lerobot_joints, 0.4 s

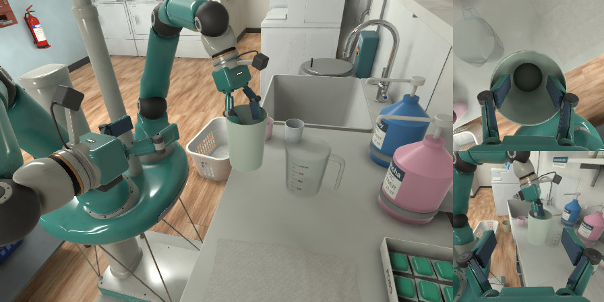R joints 41 1 94 63 110 64, 370 -295 362, 27 96 -7, 96 -26 10, 96. L joints -45 29 73 -22 68 18, 488 -83 262, 36 -21 -91, -49 -87 0, 63. Torso joints 507. Camera 611 -653 600, -24 77 -59, 96 26 -5
{"right_j1.pos": 41.0, "right_j2.pos": 0.9, "right_j3.pos": 93.7, "right_j4.pos": 63.2, "right_j5.pos": 109.9, "right_j6.pos": 64.2, "right_grip.pos": 100, "left_j1.pos": -44.5, "left_j2.pos": 29.3, "left_j3.pos": 73.5, "left_j4.pos": -21.5, "left_j5.pos": 67.9, "left_j6.pos": 18.0, "left_grip.pos": 66, "t1.pos": 507.4}

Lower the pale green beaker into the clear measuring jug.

{"right_j1.pos": 41.0, "right_j2.pos": 0.9, "right_j3.pos": 93.7, "right_j4.pos": 63.2, "right_j5.pos": 109.9, "right_j6.pos": 64.2, "right_grip.pos": 100, "left_j1.pos": -37.7, "left_j2.pos": 35.3, "left_j3.pos": 55.2, "left_j4.pos": -23.0, "left_j5.pos": 75.2, "left_j6.pos": 14.6, "left_grip.pos": 69, "t1.pos": 507.4}
